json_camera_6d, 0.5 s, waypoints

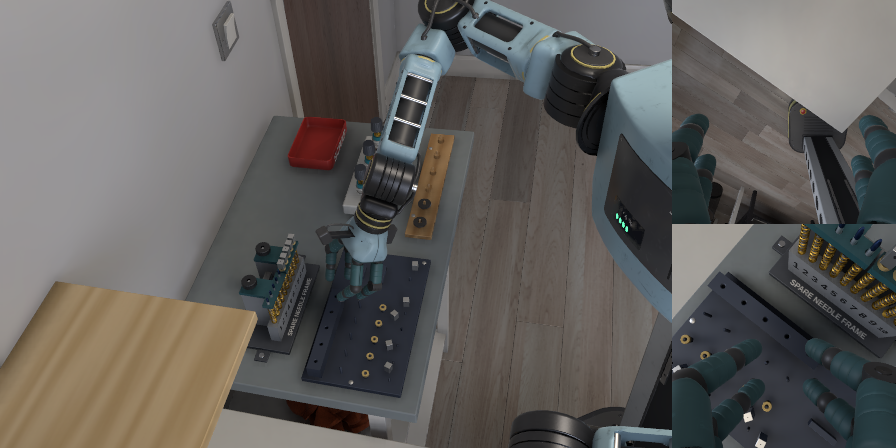R 17 101 1254, -29 77 57, -41 -64 65, 32, tips 19 -24 130, 19 24 131, -19 24 131, -19 -24 131. L 191 338 737, 11 67 73, -35 -66 66, 112, tips 19 66 131, 19 -66 131, -19 -66 131, -19 66 131. Base. Camera 1072, -11 -68 -73
{"right": {"position": [0.017, 0.101, 1.254], "rotation": [-0.867, 0.045, -0.496, -0.405, -0.641, 0.652], "gripper": 0.032, "thumb": [0.019, -0.024, 0.130], "index": [0.019, 0.024, 0.131], "middle": [-0.019, 0.024, 0.131], "ring": [-0.019, -0.024, 0.131]}, "left": {"position": [0.191, 0.338, 0.737], "rotation": [-0.930, 0.332, -0.161, -0.351, -0.661, 0.664], "gripper": 0.112, "thumb": [0.019, 0.066, 0.131], "index": [0.019, -0.066, 0.131], "middle": [-0.019, -0.066, 0.131], "ring": [-0.019, 0.066, 0.131]}, "base": [0.000, 0.000, 0.000]}

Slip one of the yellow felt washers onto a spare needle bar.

{"right": {"position": [0.058, 0.117, 1.260], "rotation": [-0.312, 0.261, -0.914, -0.948, -0.145, 0.282], "gripper": 0.032, "thumb": [0.019, -0.024, 0.130], "index": [0.019, 0.024, 0.131], "middle": [-0.019, 0.023, 0.130], "ring": [-0.019, -0.024, 0.131]}, "left": {"position": [0.191, 0.338, 0.737], "rotation": [-0.930, 0.331, -0.162, -0.351, -0.660, 0.664], "gripper": 0.112, "thumb": [0.019, 0.066, 0.131], "index": [0.019, -0.066, 0.131], "middle": [-0.019, -0.066, 0.131], "ring": [-0.019, 0.066, 0.131]}, "base": [0.000, 0.000, 0.000]}
